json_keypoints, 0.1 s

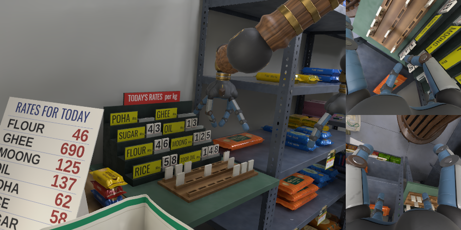R 399 79 181, 0 0 -100, 0 100 0, 195, tips 0 -110 179, 109 0 179, 0 109 179, -109 0 179. L 654 436 186, 1 1 -100, -41 91 0, 15, tips 0 17 179, 145 0 158, 0 -18 179, -146 0 157. Base. Camera -397 847 436, 96 -20 -20, -19 -98 7
{"right": {"points": [399.5, 79.1, 300.6, 399.1, -28.8, 180.8, 399.2, 186.6, 180.5], "thumb": [0.0, -109.6, 178.9], "index": [109.4, 0.0, 179.0], "middle": [0.0, 109.4, 179.0], "ring": [-109.4, 0.0, 179.0]}, "left": {"points": [652.8, 435.5, 305.5, 646.7, 452.4, 185.5, 661.4, 420.1, 185.5], "thumb": [0.0, 17.3, 178.6], "index": [145.3, 0.0, 158.1], "middle": [-0.1, -17.7, 178.7], "ring": [-145.6, 0.0, 157.4]}, "base": [0.0, 0.0, 0.000]}

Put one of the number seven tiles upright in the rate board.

{"right": {"points": [399.6, 79.2, 300.6, 399.2, -28.7, 180.8, 399.3, 186.7, 180.3]}, "left": {"points": [635.8, 425.5, 296.3, 634.9, 443.8, 176.3, 637.4, 408.2, 176.2], "thumb": [0.0, 17.4, 178.6], "index": [145.5, 0.0, 157.8], "middle": [0.0, -18.1, 178.5], "ring": [-145.6, 0.0, 157.3]}, "base": [0.0, -0.1, 0.000]}
